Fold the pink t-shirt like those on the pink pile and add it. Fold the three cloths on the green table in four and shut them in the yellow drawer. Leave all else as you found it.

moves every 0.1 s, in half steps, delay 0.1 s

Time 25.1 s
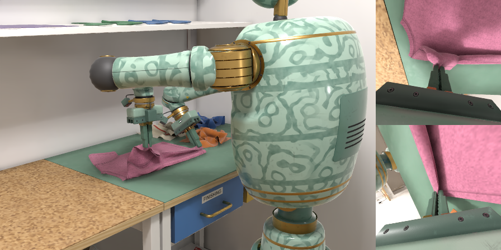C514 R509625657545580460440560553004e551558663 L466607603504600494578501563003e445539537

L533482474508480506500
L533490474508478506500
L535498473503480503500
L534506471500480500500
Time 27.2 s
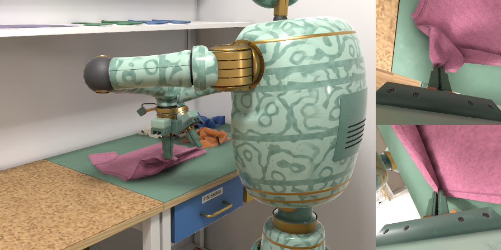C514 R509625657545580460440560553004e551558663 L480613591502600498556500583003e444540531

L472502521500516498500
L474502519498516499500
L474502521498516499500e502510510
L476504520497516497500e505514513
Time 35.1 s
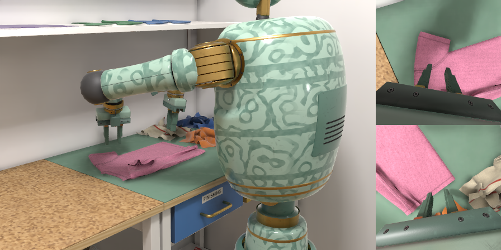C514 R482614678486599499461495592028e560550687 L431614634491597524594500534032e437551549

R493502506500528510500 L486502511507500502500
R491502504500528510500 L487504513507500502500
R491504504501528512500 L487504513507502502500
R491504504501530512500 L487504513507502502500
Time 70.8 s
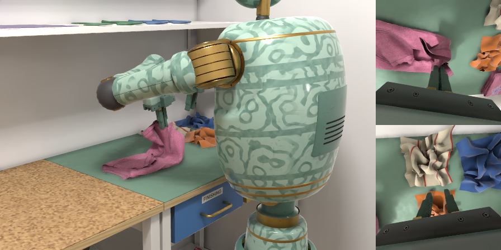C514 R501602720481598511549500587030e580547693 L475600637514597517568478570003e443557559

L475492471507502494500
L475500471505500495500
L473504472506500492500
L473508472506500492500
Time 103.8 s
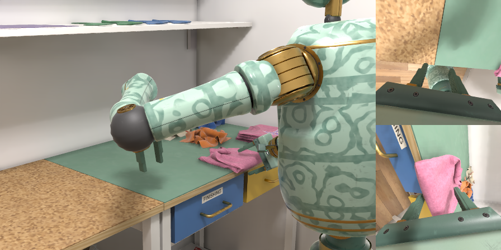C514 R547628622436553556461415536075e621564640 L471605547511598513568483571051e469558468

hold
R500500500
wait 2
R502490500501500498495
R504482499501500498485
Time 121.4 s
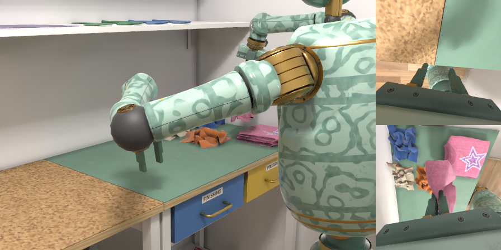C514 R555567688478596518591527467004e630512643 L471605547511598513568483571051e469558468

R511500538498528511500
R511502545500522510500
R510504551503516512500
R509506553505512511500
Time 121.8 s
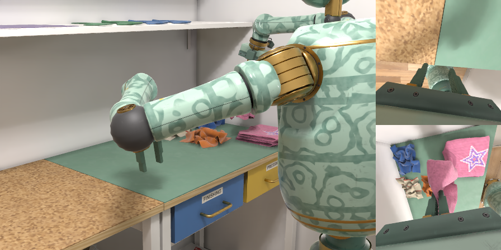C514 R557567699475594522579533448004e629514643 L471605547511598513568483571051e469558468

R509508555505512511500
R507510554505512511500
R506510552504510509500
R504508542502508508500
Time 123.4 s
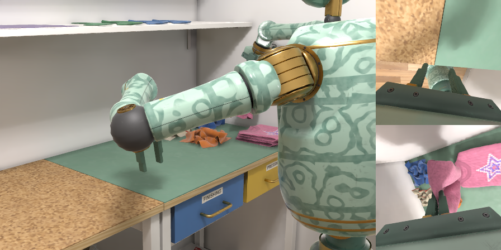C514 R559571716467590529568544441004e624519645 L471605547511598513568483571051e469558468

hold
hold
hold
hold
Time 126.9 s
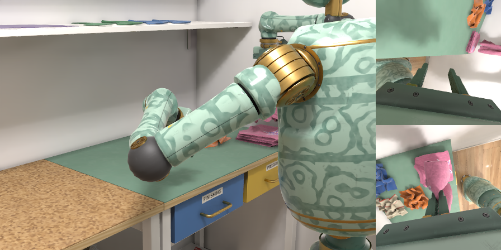C514 R578567690503600497575496434004e631515643 L505598575545566560544425549051e479578471

R525496467488500484500 L543492535521498483500
R525494465486500485500 L543490535521498483500
R525494465487500487500 L541490533519496485500
R525494465487502487500 L543490535519496485500
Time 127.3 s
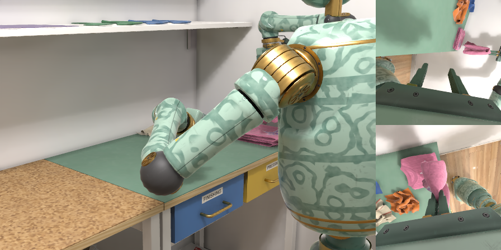C514 R583567683513598488574482435004e632514643 L514597583552550570533413537051e485586474

R525496467489502486500 L543490533519498485500
R518496473491500488500 L533492525516498488500
R514496480492500492500 L523494517512498491500
R507498488495500495500 L513496509
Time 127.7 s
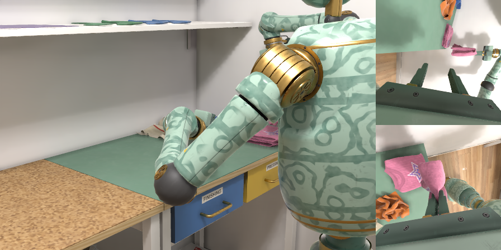C514 R588566677521596481572472436004e633512643 L521595589554536576524407528051e490591476

L505500503
hold
hold
hold
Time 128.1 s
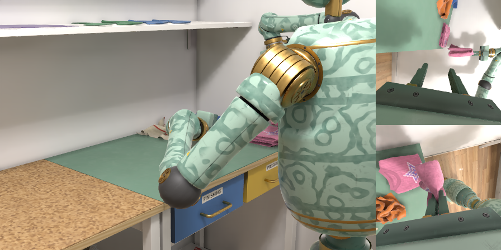C514 R588566676523595479571469437004e632512642 L523595590555533577522406525051e492593477

hold
hold
hold
hold
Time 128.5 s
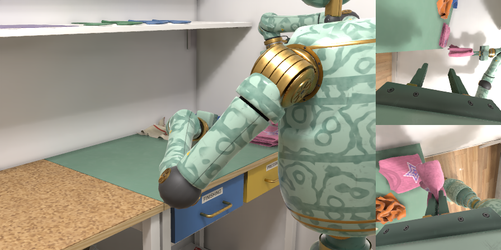C514 R588566676523595479571469437004e632512642 L523595590555533577522406525051e492593477

hold
hold
hold
hold
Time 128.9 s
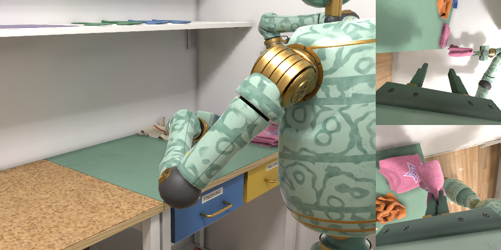C514 R588566676523595479571469437004e632512642 L523595590555533577522406525051e492593477

hold
hold
hold
hold
R496498509502500501500
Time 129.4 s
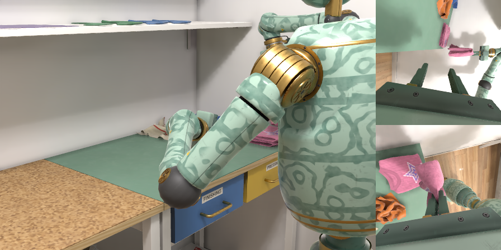C514 R588566676523595479571469437004e632512642 L523595590555533577522406525051e492593477

R489498521505500505500
R481500533511498510500
R475498543514498515500
R472498548514500517500
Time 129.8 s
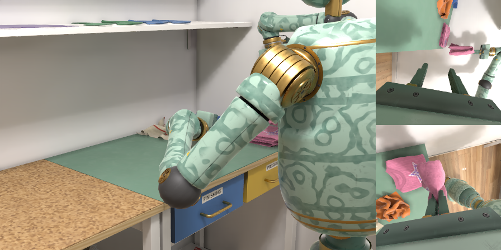C514 R586566680519597483573475436004e631513643 L523595590555533577522406525051e492593477

R472500548514500515500
R472500546516500515500
R471500544516500517500
R473498541516500517500
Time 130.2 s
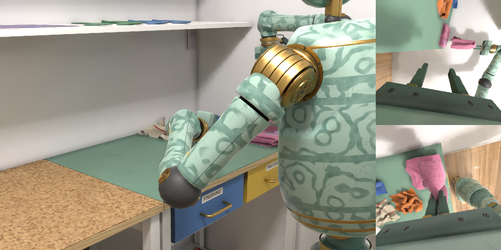C514 R580566691508599493575490434004e627515644 L523595590555533577522406525051e492593477

R473498541516500517500
R471500542514498517500
R469500540515498519500
R469502540517500519500
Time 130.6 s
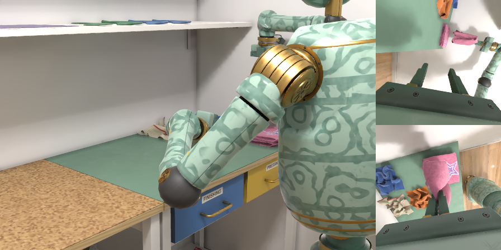C514 R573567701494600505575508435004e624518645 L523595590555533577522406525051e492593477

R469504540516500517500
R466508539514500517500
R466508539514500517500
R468510537516500517500
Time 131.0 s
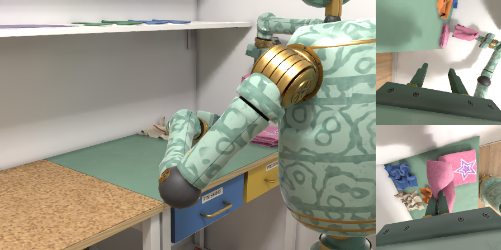C514 R567568709483597515574522436004e621520645 L523595590555533577522406525051e492593477

R469510532516500517500
R475508524512500516500
R483506516509500512500
R492502508
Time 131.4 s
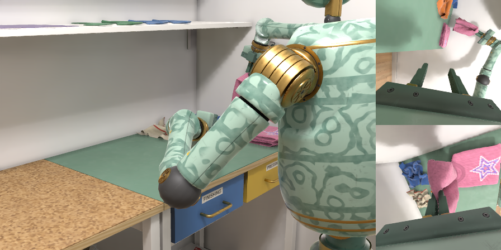C514 R560570717471593525570538439004e620523646 L523595590555533577522406525051e492593477

hold
hold
R500498500
hold
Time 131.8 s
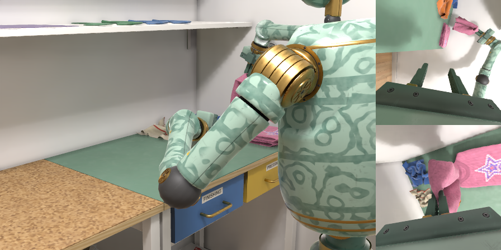C514 R559571717470592526569540440004e619524646 L523595590555533577522406525051e492593477

hold
hold
hold
hold
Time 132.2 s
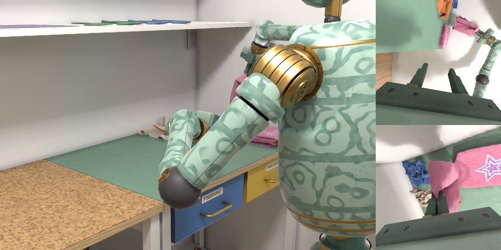C514 R559571717470592526569540440004e619524646 L523595590555533577522406525051e492593477

R501498498
hold
hold
hold
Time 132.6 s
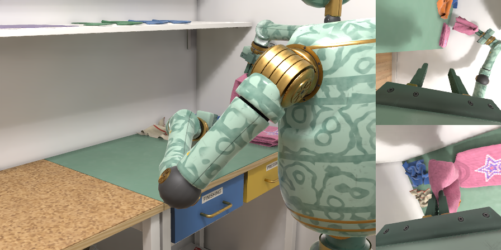C514 R559571717470592526569540440004e620523646 L523595590555533577522406525051e492593477

hold
R500498498
hold
hold
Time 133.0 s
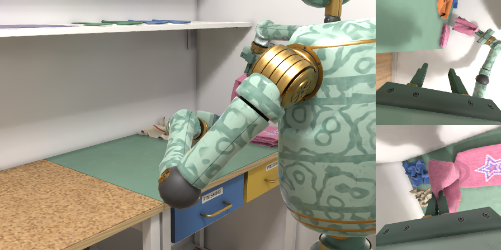C514 R559571717470592526569540440004e620523646 L523595590555533577522406525051e492593477

hold
hold
hold
hold
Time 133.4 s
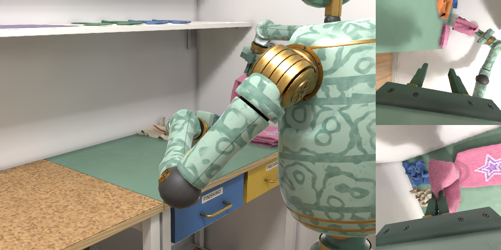C514 R559571717470592526569540440004e620523646 L523595590555533577522406525051e492593477

hold
hold
hold
hold
hold
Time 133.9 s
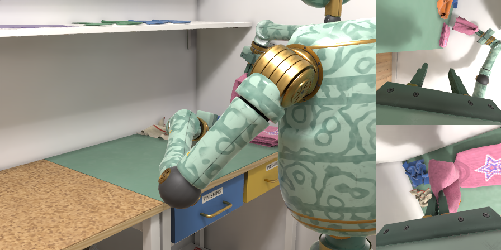C514 R559571717470592526569540440004e620523646 L523595590555533577522406525051e492593477

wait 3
R500504500502500501500
R502514500503500503500
R503524497503500505500
R505530497503500505500
R507532494503502505500
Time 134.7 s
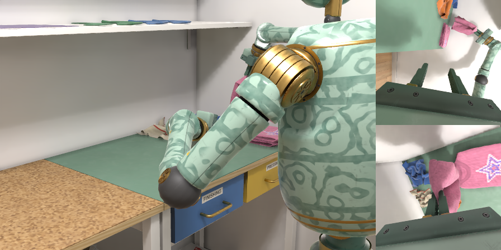C514 R559575717468590528568543441004e624526646 L523595590555533577522406525051e492593477

R511530493505502505500e531508501
R512528491506500507500e538504497
R514526489506500509500
R517524486506500507500
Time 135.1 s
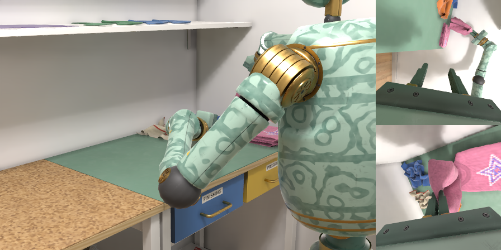C514 R561582715464588531566548442004e631528645 L523595590555533577522406525051e492593477

R519522483506500507500
R521520483506500507500
R521520483506498507500
R520520481506498507500
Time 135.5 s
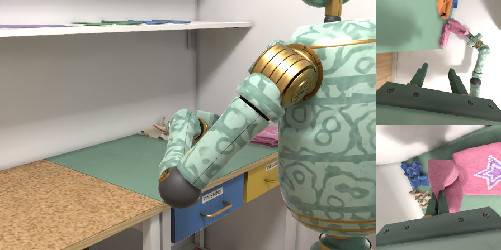C514 R565587712460585535563553444004e641530644 L523595590555533577522406525051e492593477

R521520483506500507500
R521520483506500507500
R521520483506500507500
R521522483506500507500
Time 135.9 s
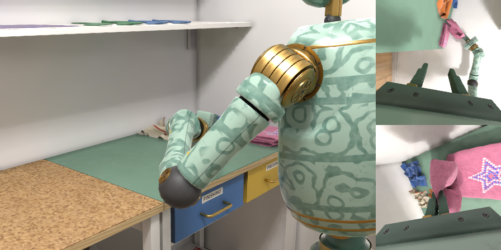C514 R570591708456581539561559447004e649532641 L523595590555533577522406525051e492593477

R521520483506500507500
R520518481505500505500
R520520481505500505500
R521520483504500507500
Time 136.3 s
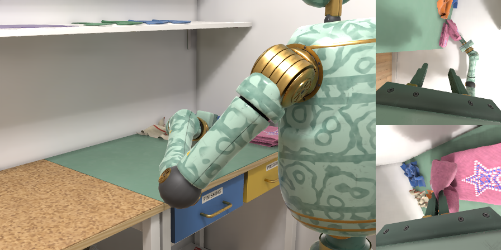C514 R574596704453577542558563449004e656534638 L523595590555533577522406525051e492593477

R519518483504500507500
R517516486
R512510489503500503500
R507506494502500501500
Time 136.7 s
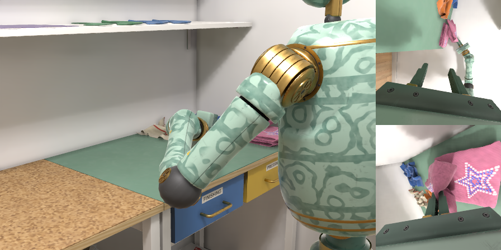C514 R578600701450575544556567450004e660535636 L523595590555533577522406525051e492593477

R503502497
hold
hold
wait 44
R503502497502500501500
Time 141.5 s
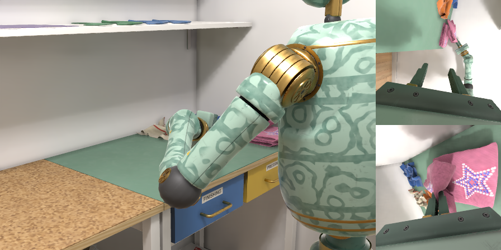C514 R578601700450574544556567451004e661535636 L523595590555533577522406525051e492593477

R506506492503500503500
R512512489503500503500
R515516486503500503500
R517518484505500505500
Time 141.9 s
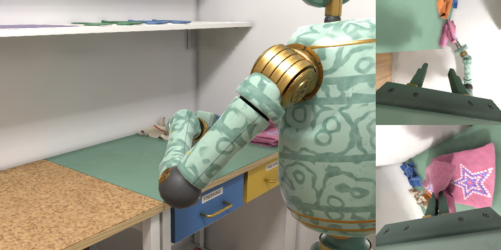C514 R580602699449573545555569452004e662536635 L523595590555533577522406525051e492593477

R517516486505500505500
R517516484503498505500
R517518484503498505500
R517518484506500507500
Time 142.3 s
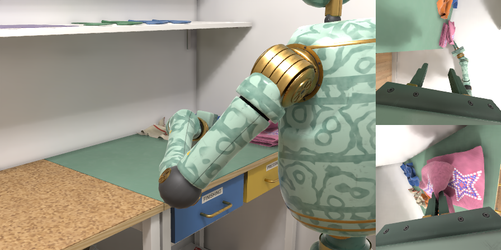C514 R584607696446569547552572454004e667537632 L523595590555533577522406525051e492593477

R517518486505500505500
R518516488505500505500
R517516486503500505500
R517516486504500507500
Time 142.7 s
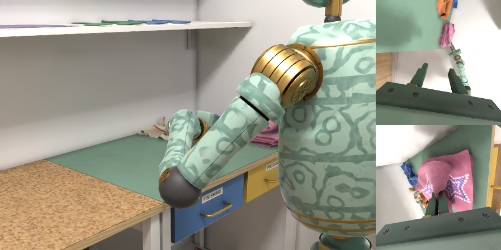C514 R587611692443565550549576457004e670537630 L523595590555533577522406525051e492593477

R517514486505500505500
R516512488505500503500
R510508491503500503500e506506492
Re505506495
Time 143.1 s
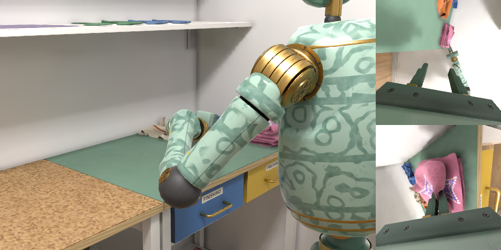C514 R590614690441562552547578459004e671537629 L523595590555533577522406525051e492593477

hold
hold
hold
hold
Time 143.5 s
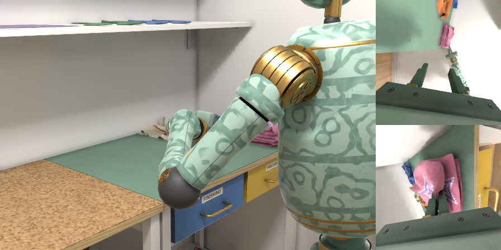C514 R591615689441562552546579459004e672538628 L523595590555533577522406525051e491593477

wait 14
R501500498
R503502497
R505504495500500498500
R505506495
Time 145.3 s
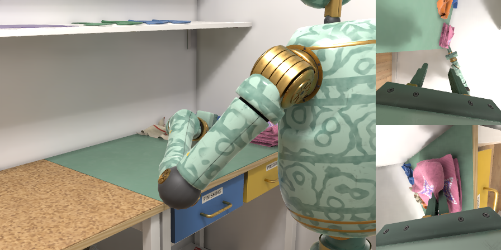C514 R591615689441562552547578459004e672538628 L523595590555533577522406525051e491593477

R507506494500500498500
R507506494500500498500
R505506495498500499500
R503504495
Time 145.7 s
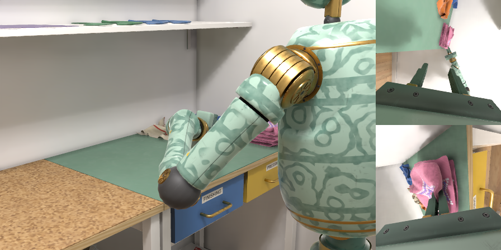C514 R593617688442564551548577458004e672538628 L523595590555533577522406525051e491593477

hold
hold
hold
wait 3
R499496502499500496514
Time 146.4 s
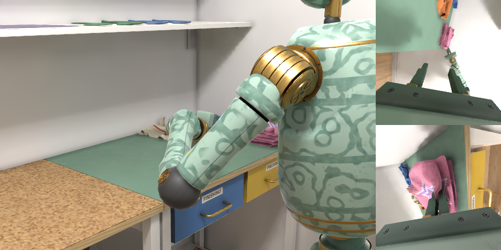C514 R593617688442564551548577458004e672538628 L523595590555533577522406525051e491593477

R497492503497500495528
R495490503495500497500
R497498503495500495511
R495494505497500497500
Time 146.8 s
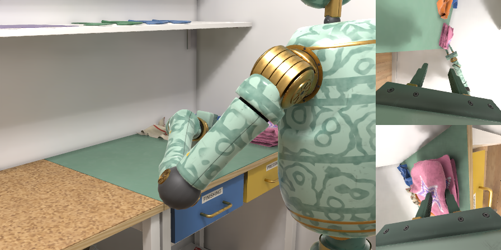C514 R591615689444567549550574456042e672538628 L523595590555533577522406525051e491593477

R499496502497500497505
R503496497497500497500
R512498491497500497500
R517498486497500497500
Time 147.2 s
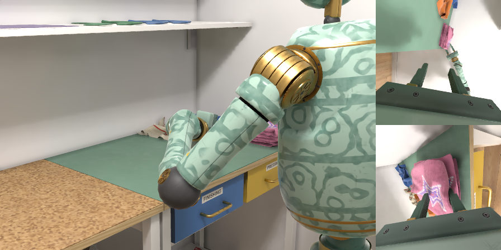C514 R592615688446569548552572454046e672537628 L523595590555533577522406525051e491593477

R521498483497500497500
R522498480497500497500
R522496478497500497500
R522490480497500495500
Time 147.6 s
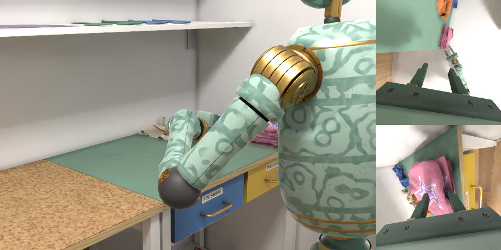C514 R597614684448572546554570453047e676536625 L523595590555533577522406525051e491593477

R520482481494500493494
R517472486492500492500
R510464491491500490490
R503462497489500488500e507500494
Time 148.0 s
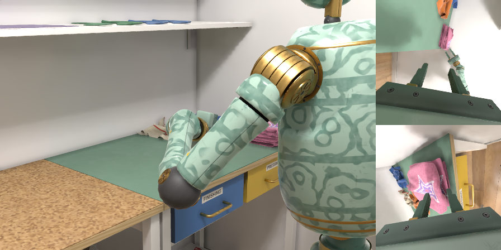C514 R600609681453577542558563449035e680534621 L523595590555533577522406525051e491593477

R498464500489500488500
R498476500
R498492500497500497500
hold
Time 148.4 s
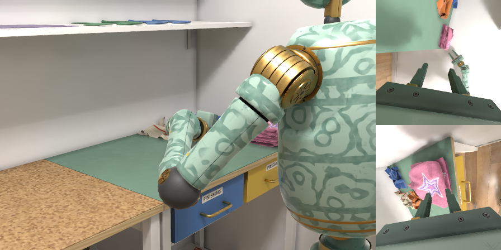C514 R600604681457582538562557446035e679534621 L523595590555533577522406525051e491593477

R500500500
R500498500
R497496503501494498500
R493492506505488495503
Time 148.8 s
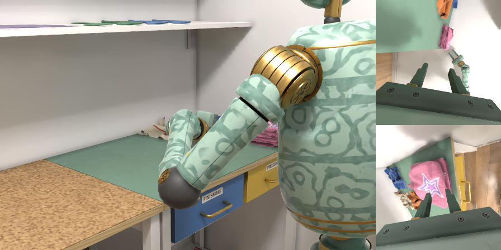C514 R600603682457582537563557447035e679534622 L523595590555533577522406525051e491593477

R488490509506482490500
R484488512507476488500
R483486516509474486500
R483488514509474486504
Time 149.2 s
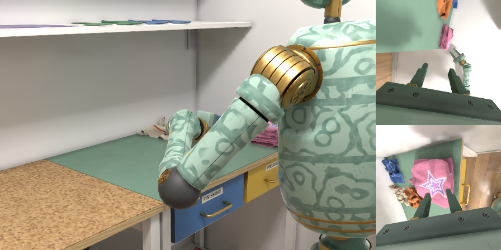C514 R597601684458584535576553462038e676535625 L523595590555533577522406525051e491593477

R483488514509474487500
R481490515509474487500
R481492517509476486500
R481492517509476486504
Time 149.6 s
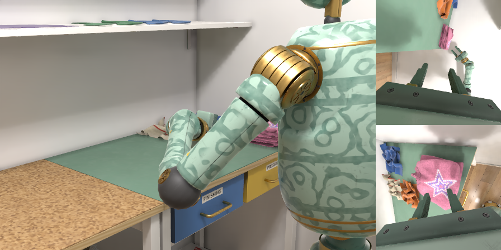C514 R593599687460586533585548479042e673535628 L523595590555533577522406525051e491593477

R481492515509474487500
R483494514509474487500
R483496516507474486500
R481496517509474486504
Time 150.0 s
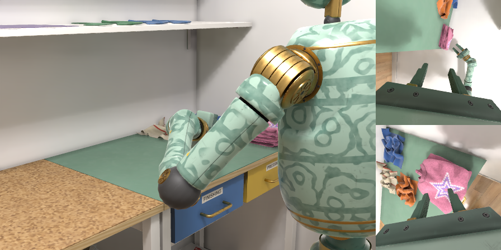C514 R589598691463588531592538502046e666536633 L523595590555533577522406525051e491593477

R479496517509474487500
R481498517509474487500
R479498517507474488500
R476500520505474486500
